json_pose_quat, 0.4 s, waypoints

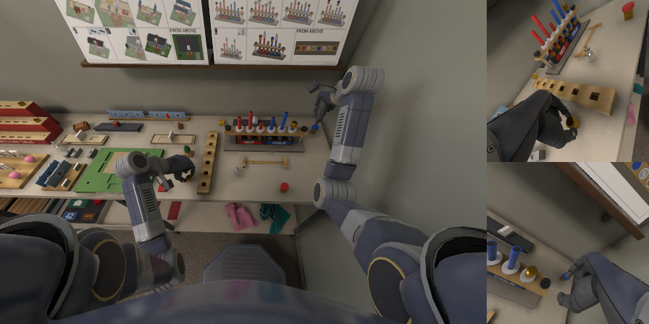R 615 -267 182, 0 1 -100, 100 -8 0, 19, tips 15 23 125, 15 70 125, 7 43 74, -10 40 66, -21 38 59. L 418 238 23, 0 0 -100, -80 60 0, 10, tips 15 -29 125, 15 -64 126, 7 -43 74, -10 -40 66, -22 -40 59. Base. Camera 104 2 609, 56 2 -83, 3 -100 0
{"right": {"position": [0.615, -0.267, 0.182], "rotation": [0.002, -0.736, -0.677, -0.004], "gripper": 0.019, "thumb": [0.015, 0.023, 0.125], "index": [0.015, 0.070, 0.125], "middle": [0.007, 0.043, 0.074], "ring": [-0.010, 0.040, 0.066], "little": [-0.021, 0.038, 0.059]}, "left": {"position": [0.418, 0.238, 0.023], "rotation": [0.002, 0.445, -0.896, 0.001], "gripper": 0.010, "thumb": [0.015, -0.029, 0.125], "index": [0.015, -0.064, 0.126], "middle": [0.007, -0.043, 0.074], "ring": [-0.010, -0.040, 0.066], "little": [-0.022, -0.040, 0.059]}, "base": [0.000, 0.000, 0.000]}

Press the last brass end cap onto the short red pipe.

{"right": {"position": [0.614, -0.267, 0.181], "rotation": [0.001, -0.736, -0.677, 0.002], "middle": [0.007, 0.044, 0.074]}, "left": {"position": [0.418, 0.238, 0.025], "rotation": [0.001, 0.450, -0.893, 0.000], "gripper": 0.000, "thumb": [0.017, -0.048, 0.118], "index": [0.018, -0.046, 0.119], "middle": [0.007, -0.044, 0.069], "ring": [-0.010, -0.040, 0.061], "little": [-0.021, -0.040, 0.056]}, "base": [0.000, -0.001, 0.000]}
